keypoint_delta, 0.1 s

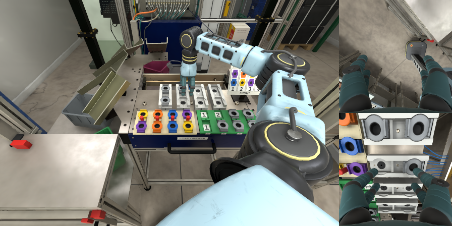R 80 424 543, 0 100 -2, -1 2 100, 72, tips 19 -44 131, 19 44 131, -19 44 131, -19 -44 131. L -530 56 -184, 0 100 0, 74 0 67, 112, tips 19 66 131, 19 -66 131, -19 -66 131, -19 66 131. Base. Head -42 48. Camera 504, 0 75 67, 100 0 0

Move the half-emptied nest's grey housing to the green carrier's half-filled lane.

R473507536501503503499499503t500500500i500500500m500501500r500500500 L500500500500500500500500500 E500500
